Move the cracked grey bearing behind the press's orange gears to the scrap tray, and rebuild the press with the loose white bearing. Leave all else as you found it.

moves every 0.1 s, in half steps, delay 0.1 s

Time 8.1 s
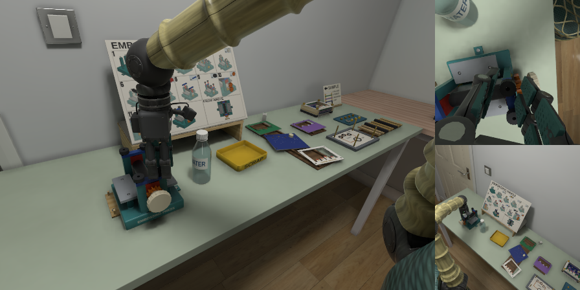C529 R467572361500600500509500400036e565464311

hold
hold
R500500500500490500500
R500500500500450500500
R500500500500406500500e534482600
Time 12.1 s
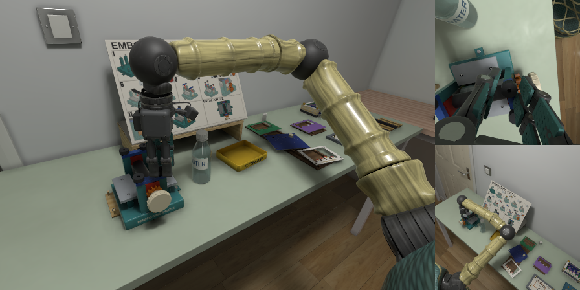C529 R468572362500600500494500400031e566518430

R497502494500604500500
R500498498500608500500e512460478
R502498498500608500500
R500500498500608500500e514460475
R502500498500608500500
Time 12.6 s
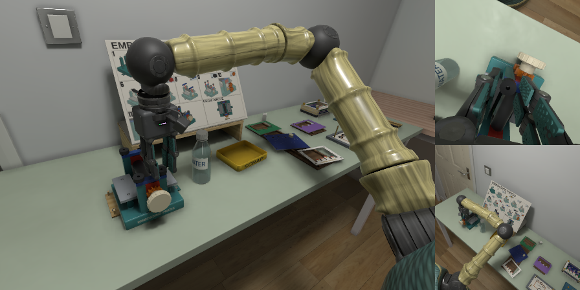C529 R467572361500600500412500452031e570507423

R500500500500610500500e515458469
R500498500500612500500
R500498498502612500500e515452459
R500498498502612500500
R500498498500614502500
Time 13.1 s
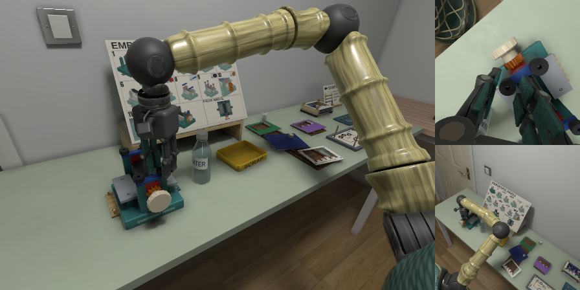C529 R467572361500600500415500553031e574494413

R502498500500612502500e517448446
R502498500500614500500
R500500500500618500500e510444431
R500498498500618500500
R502498498500618500500e507444415
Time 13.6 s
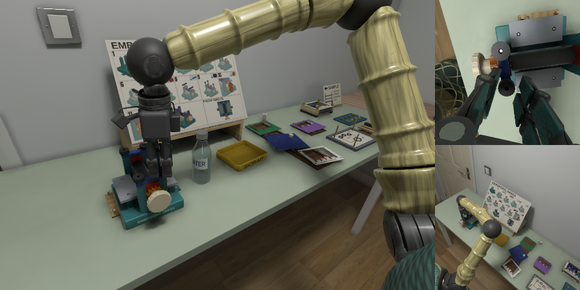C529 R467572361500600500508500600031e577479395

R500500498500618500500
R500500500502618500500e503450400
R500498498502618500500
R500498498500616500500e495460391
R500500500500616502500
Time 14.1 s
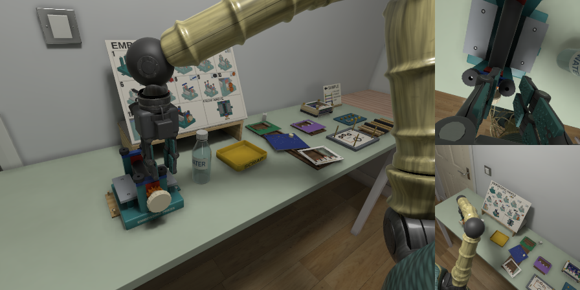C529 R467572361500600500593500537031e577466367

R500500500500618502500e487472382
R502498498500618500500
R500500500500618500500e476486378
R500500500502618500500
R500500500500618500500e468504380
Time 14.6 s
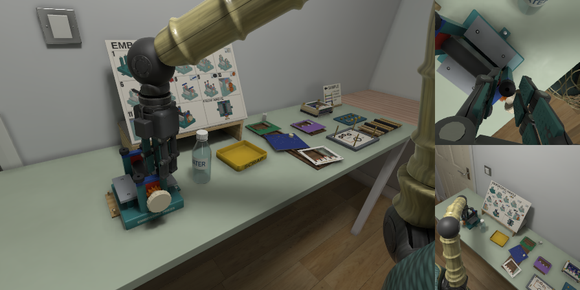C529 R468572361500600500573500432031e572461334

R500500498500616500500
R500500500500604500481e467516396
R500500498502558500500
R500502500500504500500
R502502502500448500500
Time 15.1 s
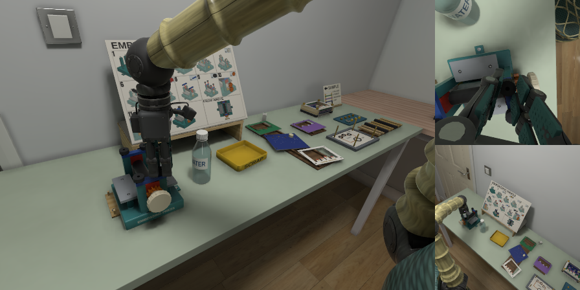C529 R467572361500600500515500401021e566463314

R502502502500406500500e531486596
R502502502500386498500
R502502502500380498500e533494630
R502502502500380498500
R500502502498378498500e524512636
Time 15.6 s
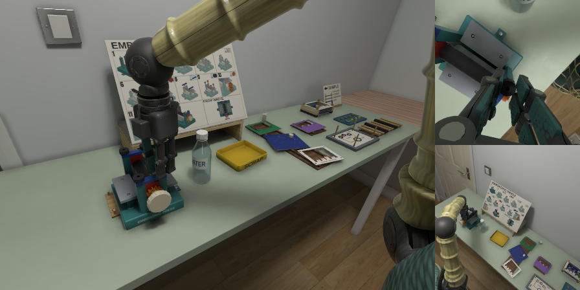C529 R467572361500600501591501459021e574461343

R500502502498378498500
R500502502498380498500e515530631
R500502502498380498500
R500502502498378498500e506544625
R500502502500380500500e503550619
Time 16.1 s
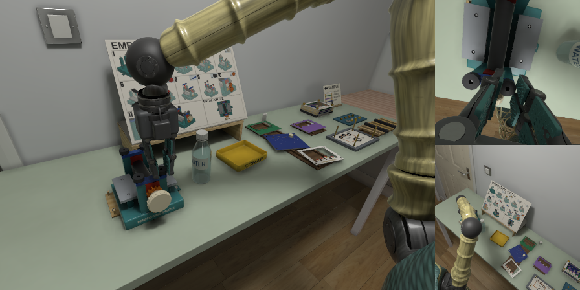C529 R467572361500600501577499564021e578469375

R500502502500378500500
R500502502498378500500
R500502500498378498500e491562597
R500502500500380498500
R500502500498380498500e486564584
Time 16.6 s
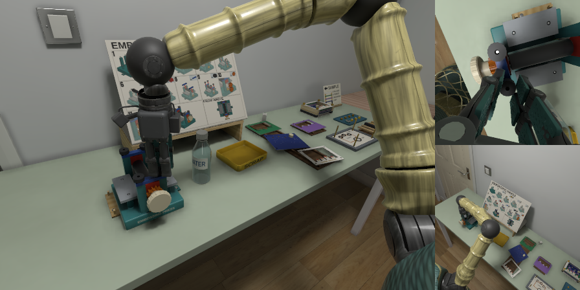C529 R467572361500600501475499597021e577483400

R500502500498380500500
R500500500498382500500e485562566
R500500500500384498500
R500500500500386498500e483558552
R500500500500386498500
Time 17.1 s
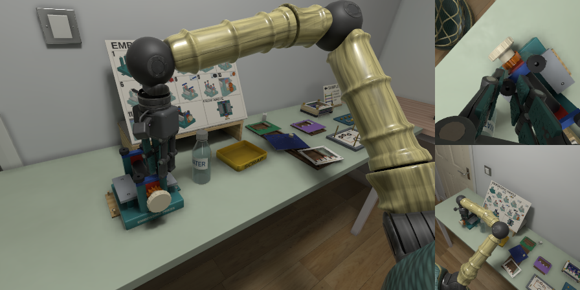C529 R467572361500600501403500523021e573499417

R500500500498386498500
R500500500498386498500e483550540
R500500500500390500500
R500500500500390500500e483546529
R500500500500390500500
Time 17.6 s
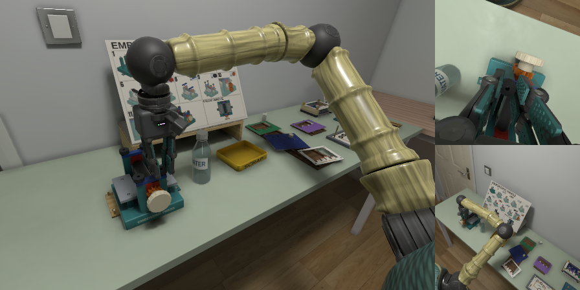C529 R467572361500600500432500427021e568511426

R500500500500392500500
R500500500500392498500e483540521
R500500500500406498500
R500502500500446500500
hold
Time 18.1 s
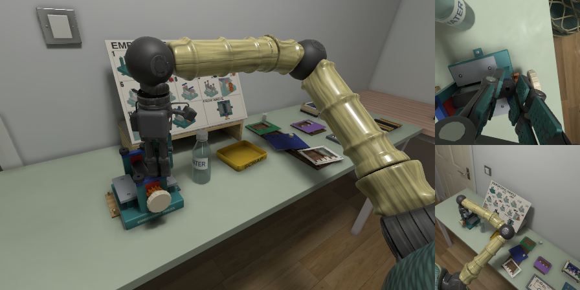C529 R467572361500600500509500400021e565519430

hold
R500500502500504500510
R500498502500512500500
R500498500500550500500
R500498498500588500500e510474486
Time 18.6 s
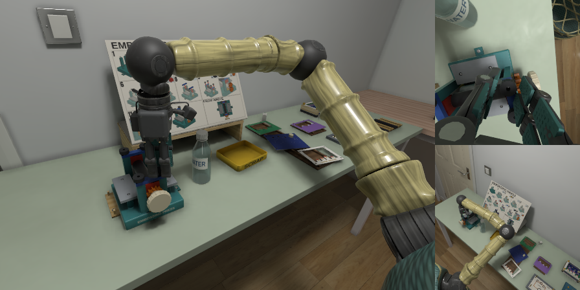C529 R467572361500600500494500400031e566518429

R500500498500604500500
R500500500500606500500
R502498500500608502500e514462477
R502498498502608502500
R500500500500608500500
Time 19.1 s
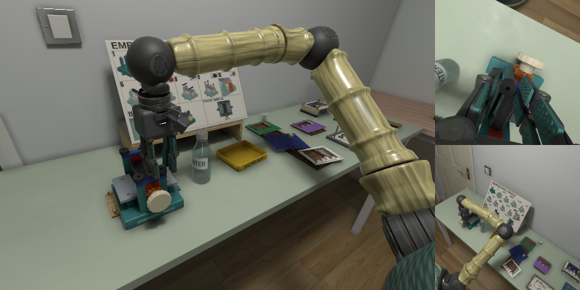C529 R467572361500600500412500452031e569508424

R500498500500610500500e515458469
R500498498500612500500
R500500498500612500500e515452461
R500498498500612500500
R502498500500612500500e516450452
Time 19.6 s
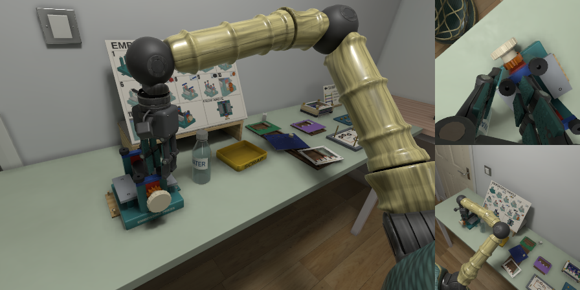C529 R467572361500600500415500552031e574495413

R500498500500614500500
R500500500502616500500e514446441
R500500498502618500500
R500500498500618502500
R500498498500618502500e512444417
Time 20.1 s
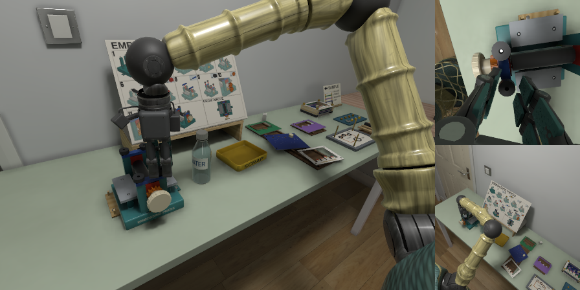C529 R467572361500600500508500600031e577480395

R502498498500616500500
R500500500500618500500e503450404
R500498500500616500500
R502498498500616500500e495458393
R500498498502618500500
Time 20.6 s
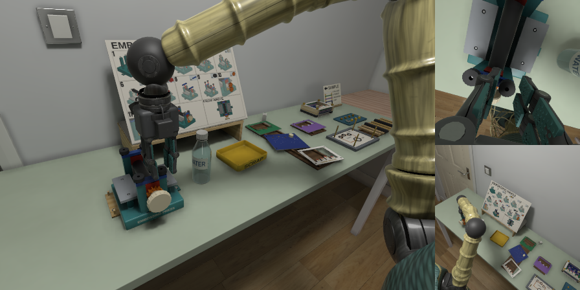C529 R468572361500600500593500537031e578467369

R500500500502618500500e487470380
R500500498500618500500
R500500500500616500500e481484381
R500500500500618500500
R500500498502616500500e472500379
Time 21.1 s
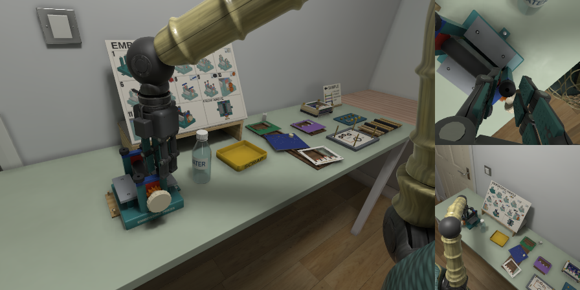C529 R467572361500600500573500432031e573461336

R500500500502616500500
R500500500500606500481
R500500498500560500500
R500502500502504500500
R502502502500448500500e520488557
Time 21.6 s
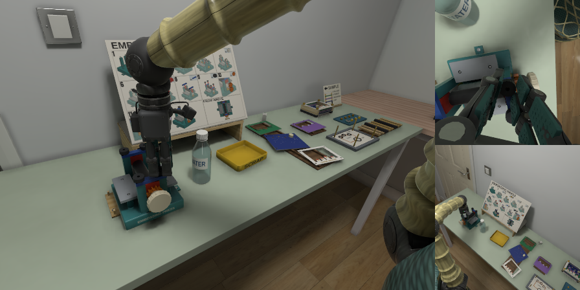C529 R467572361500600500514500401021e567463315

R502502502500408500500
R502502502500390500500e535490616
R500502500500384500500
R500502500498384500500e527504629
R500502500498384498500
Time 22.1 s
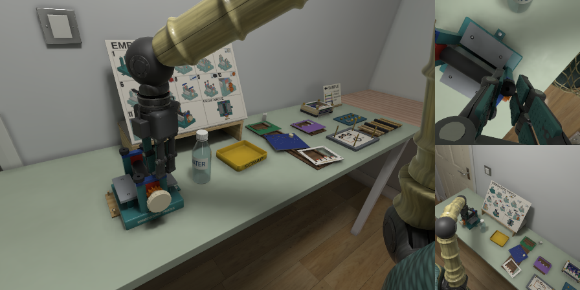C529 R467572361500600501590501456021e575461343

R500502500498384498500e519520629
R500502500498384498500
R500502502498386498500e512536624
R500502500500384498500
R500500500500384498500e502546613
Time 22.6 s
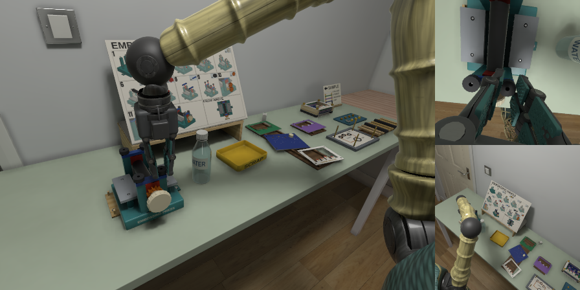C529 R467572361500600501581500558021e578469374

R500500500500384498500
R500500502498384500500
R500500500498386500500e494558594
R500500500500386498500
R500500500498386498500e488560579
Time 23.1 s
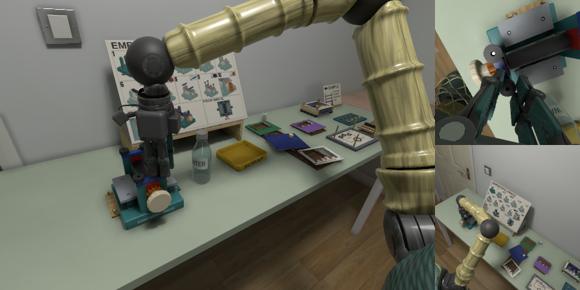C529 R467572361500600501487499599021e577483399

R500500500498384500500
R500500502498386500500e486560568
R500500500500386498500
R500500500500386500500e483556552
R500500500500388500500
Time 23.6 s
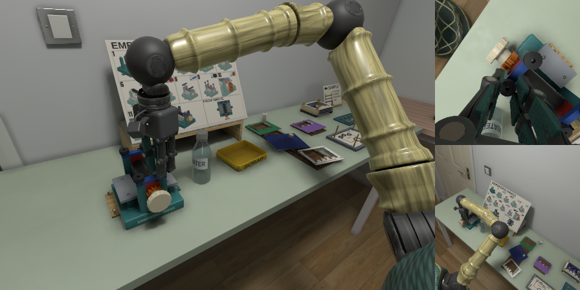C529 R467572361500600501406499535021e573498416

R500500502500392498500
R500500500500392498500e484550537
R500500500500392498500
R500500500500392498500
R500500500500392500500e485542527
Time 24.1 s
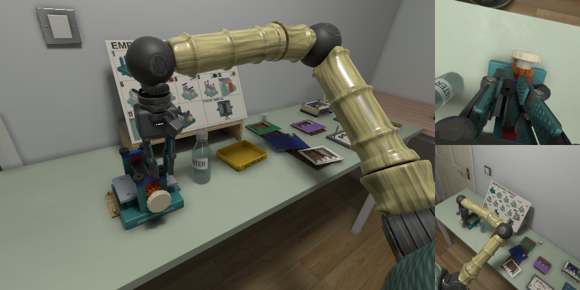C529 R467572361500600500422500438021e569510425

R500500500500390500500
R500498500500390498500
R500492500500392500500e485536517
R500488500500396500500e485536517
R500486500500420500500e490524510
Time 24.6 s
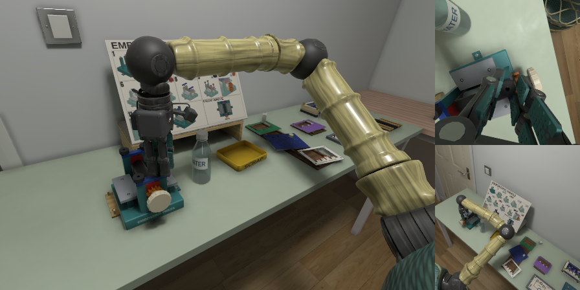C529 R467571361500600500512500401021e564521431

R500484500500462500500
hold
hold
R500484500500504502511
R500484500500514502500
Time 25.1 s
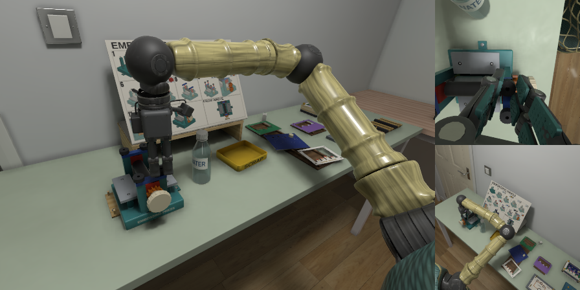C529 R467571361500600500529500404021e564522431

R500490500500548500500
R500508498500586500500e508476488
R498512498502602500500e510472486
R500504500500606500500e513466481
R502498498500606500500
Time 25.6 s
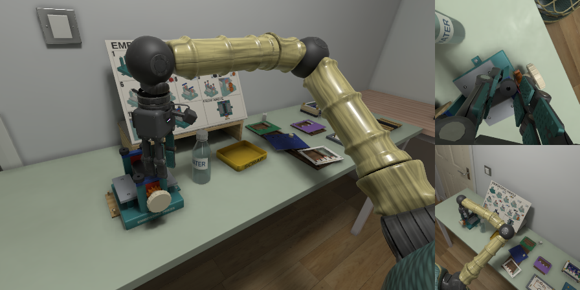C529 R467572361500600500456500410032e567515428

R502498498500608500500e516462477
R500500498500610500500
R500500500500610502500e515458473
R500498500502610502500
R502498500500610500500e514456467
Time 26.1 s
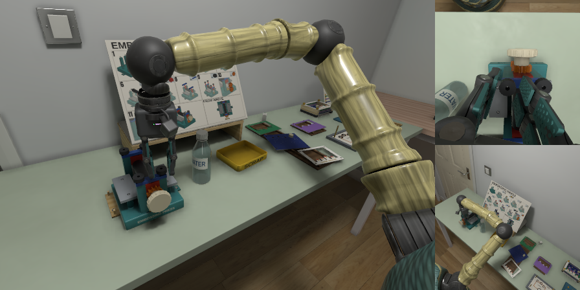C529 R467571361500600500400500491032e571503421

R500498498500610500500
R500500500500610500500e513454459
R500498498500610500500
R500498498500610500500e515450449
R500498500500610500500
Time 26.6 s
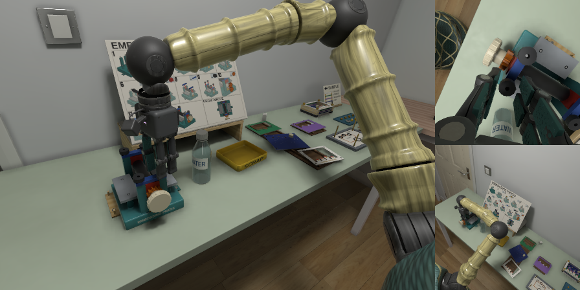C529 R467571361500600500442500582032e575490409

R500498500502610500500e513448439
R500498498502610500500
R500500498500610500500e511446427
R502500500500610502500
R502498500500606502480e506452418
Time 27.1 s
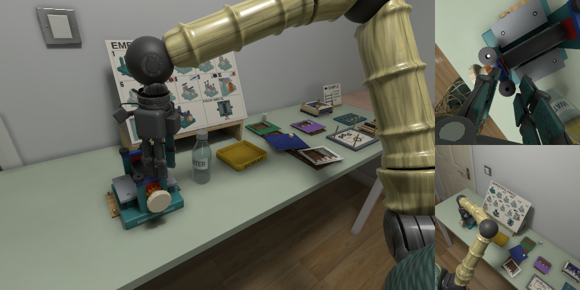C529 R467572361500600500542500591032e578476389

R500498498500570500500
R500500498500520500500
R500504502500466500500
R500502500502422500500e494538568
R500502500502396498500
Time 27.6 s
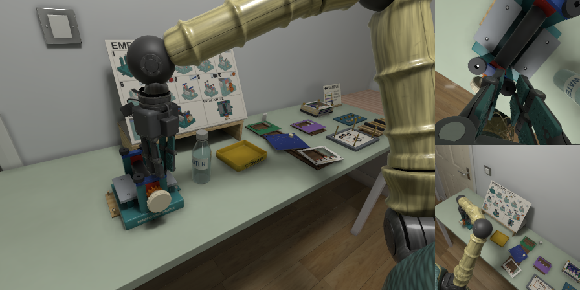C529 R467571361500600500545500589021e578476389

R500502500500388498500
R500502500500386500500e490558581
R500502500500386500500
R500502502500388498500
R500502500500386500500e485560564
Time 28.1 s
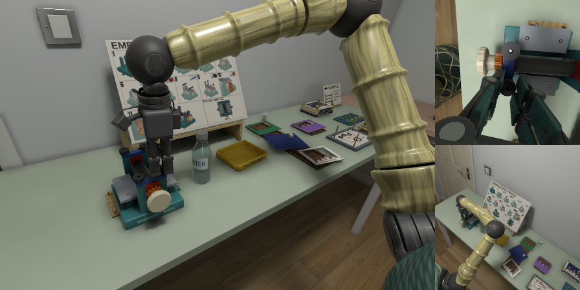C529 R467571361500600501445499584021e575489408

R500502500500388500500
R500502500498386498500
R500502500500386498500e482556548
R500502500500386500500
R500502500498388498500
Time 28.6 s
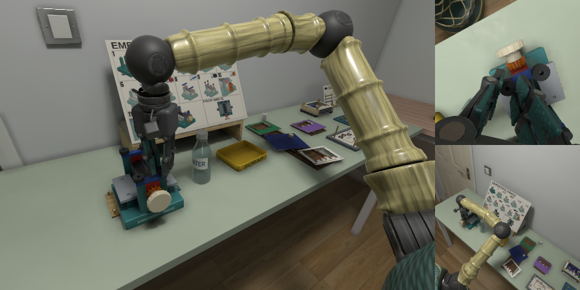C529 R467571361500600501400500495021e571503420

R500502500500386498500e482550536
R500502500500388500500
R500502500500390500500
R500502500500392500500e484544525
R500500500500394498500
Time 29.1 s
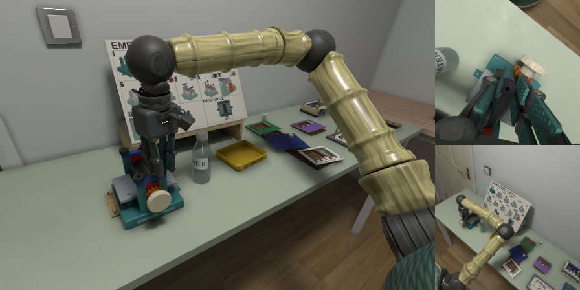C529 R467571361500600500452500412021e567515428

R500496500500392498500
R500490500500392500500e487534517
R500488500500418500500e488530514
R498494502500460500500e495514507
hold
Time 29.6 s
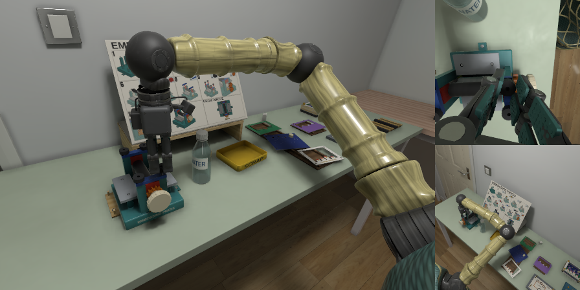C529 R467570361500600500528500404021e564522431

hold
hold
R502480500500532500500
R506460501500564500500
R523462504500582500500e533466490
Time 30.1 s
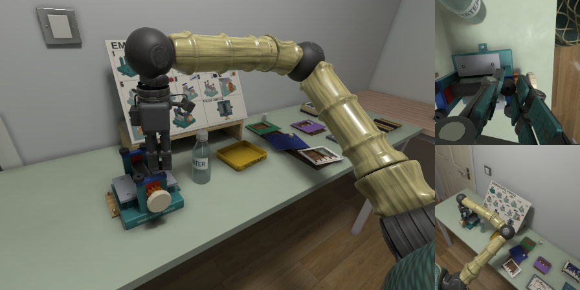C529 R468565361500600500506500400021e566518430

R541478511500592500500e549476501
R554490519500596500500e560480508
R558496518500598500500e566480507
R553506515500598500500e562482505
R545514514500598498500e553484503
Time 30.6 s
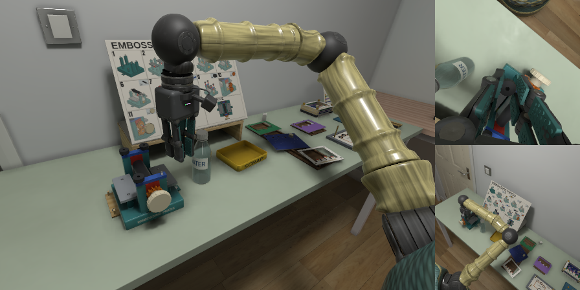C529 R481563365499600500425499434021e582512431

R537524512500598498500e544484498
R530532509500598500500e538484495
R521542504502598500500e527484493
R513552504500598500500
R504564501500598500500
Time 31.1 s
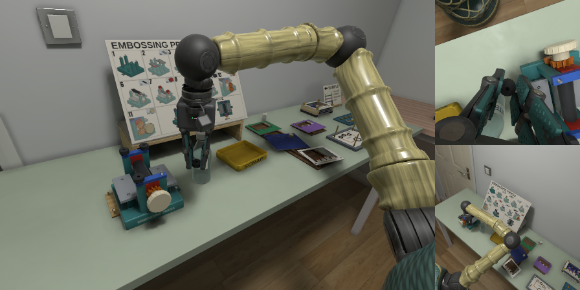C529 R488573368500600500402500520021e591508430

R502570500500596500500e499478482
R500568498500594500500e495478483
R500566500500588500500e491478481
R500568500500554500500e486492490
R500570500500520502500e480508502
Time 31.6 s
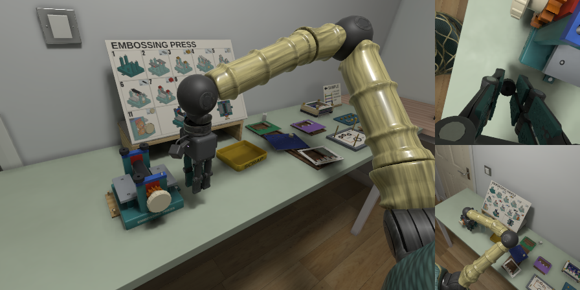C529 R489592368500600500444500583021e589503425

R500558500e483512505
R500538500e487508504
R500522498e491506504
R500512498e494504501
hold
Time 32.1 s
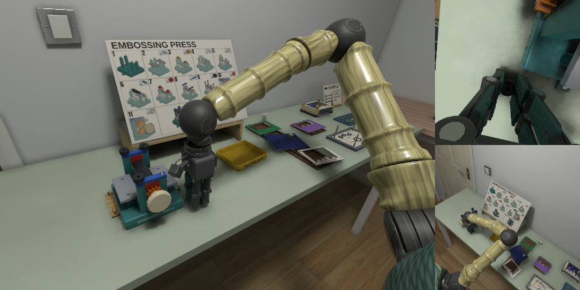C529 R488603368500600500446500584021e586505426

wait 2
R500500500
hold
R500502500
R500504498
R500504498
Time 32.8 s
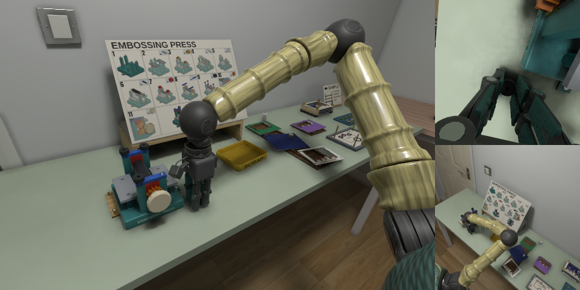C529 R488603368500600500446500584021e586505426

R500506500
R500500500 B500500500
hold
hold
hold
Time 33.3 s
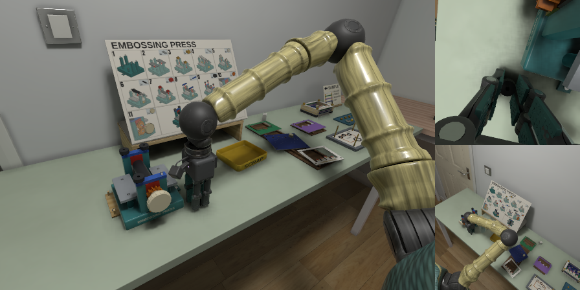C529 R488603368500600500446500584021e586505426

hold
hold
R500500500500500500512
hold
hold
hold
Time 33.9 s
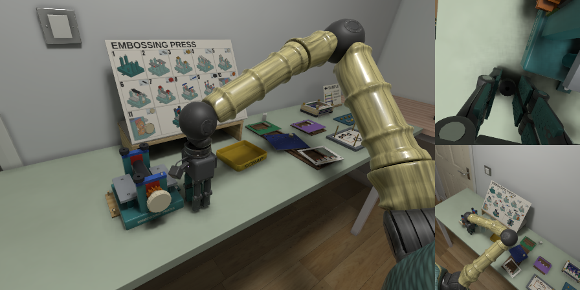C529 R488603368500600500446500584033e586505426

R500486498500510500500
R500462498500532498500
R500440498502558498500
R500428498502588500500e528442450
R500424498500608502500e532434439
